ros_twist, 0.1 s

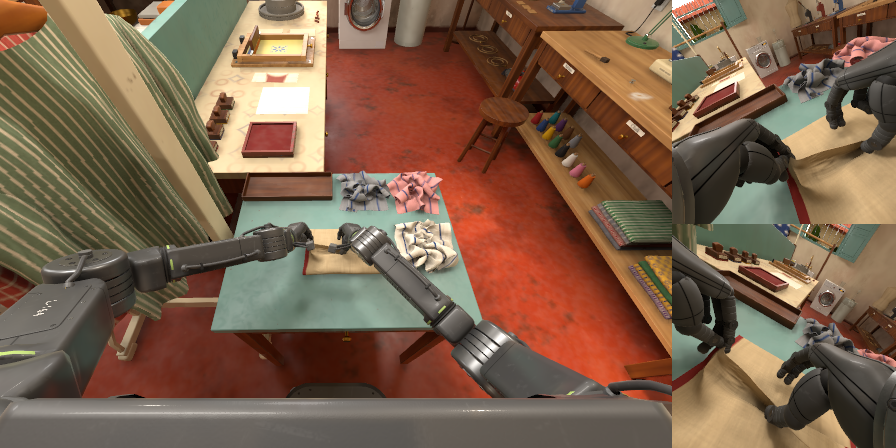R 530 -17 828, 3 27 -96, 100 1 3, 36, tips 12 15 104, 20 63 105, 5 64 106, -9 34 56, -18 33 50. L 527 80 835, 1 -31 -95, -100 0 -1, 0, tips 14 -50 98, 20 -48 106, 4 -33 98, -8 -36 47, -18 -35 43. Base. Head 0 54. Camera 127 1 1499, 58 0 -82, 0 -100 0

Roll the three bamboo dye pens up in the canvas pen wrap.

right_twist: {linear: {x: 0.003, y: -0.024, z: 0.000}, angular: {x: 0.00, y: 0.00, z: 0.00}}
right_gripper: {position: 0.036}
right_thumb: {thumb_x: 0.000, thumb_y: 0.000, thumb_z: 0.000}
right_index: {index_x: 0.000, index_y: 0.000, index_z: 0.000}
right_middle: {middle_x: 0.000, middle_y: 0.000, middle_z: 0.000}
right_ring: {ring_x: 0.000, ring_y: 0.000, ring_z: 0.000}
right_little: {little_x: 0.000, little_y: 0.000, little_z: 0.000}
left_twist: {linear: {x: -0.004, y: 0.002, z: -0.012}, angular: {x: 0.00, y: 0.00, z: 0.00}}
left_gripper: {position: 0.000}
left_thumb: {thumb_x: 0.000, thumb_y: 0.000, thumb_z: 0.000}
left_index: {index_x: 0.000, index_y: 0.000, index_z: 0.000}
left_middle: {middle_x: 0.000, middle_y: 0.000, middle_z: 0.000}
left_ring: {ring_x: 0.000, ring_y: 0.000, ring_z: 0.000}
left_little: {little_x: 0.000, little_y: 0.000, little_z: 0.000}
cmd_vel: {linear: {x: 0.000, y: 0.000}, angular: {z: 0.00}}
head: {pan: 0.00, tilt: 0.00}
